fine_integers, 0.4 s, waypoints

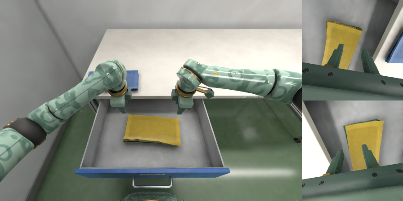R 485 -124 857, 11 1 -99, -99 0 -11, 44. L 489 120 858, 12 -1 -99, 99 0 12, 44. Base. Head 0 52. Camera 159 0 1322, 62 0 -79, 0 -100 0
48533,-12443,85688,-21667,21604,-1114,4414,48927,12004,85844,21517,21551,1245,4370,0,0,0,-7,9075

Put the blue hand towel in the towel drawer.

57342,-11818,88429,-21362,21264,-1756,4414,57599,12757,88667,21220,21236,1857,4370,1,170,0,-27,9076
